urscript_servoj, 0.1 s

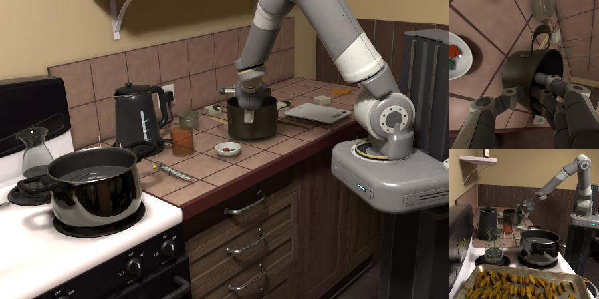R joints 11 27 -54 126 -67 15 113, 221 -544 1037, -21 -68 -71, -31 -64 70, 10, tips 0 -11 173, 30 29 178, 0 22 179, -30 29 179. Torso joints 784. Base. Camera 776 1063 1575, -26 -89 -37, -96 29 -5
servoj([0.1893, 0.4777, -0.9509, 2.2064, -1.1644, 0.2606, 1.9705])
rq_move(238)
set_thumb([0.000, -0.011, 0.173])
set_index([0.030, 0.029, 0.178])
set_middle([0.000, 0.022, 0.179])
set_ring([-0.030, 0.029, 0.179])
set_torso([0.784])
set_base([0.000, 0.000, 0.0000])

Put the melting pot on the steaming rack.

servoj([0.1863, 0.4794, -0.9542, 2.2067, -1.1659, 0.2600, 1.9739])
rq_move(206)
set_thumb([0.000, -0.026, 0.176])
set_index([0.030, 0.031, 0.178])
set_middle([0.000, 0.026, 0.178])
set_ring([-0.030, 0.028, 0.178])
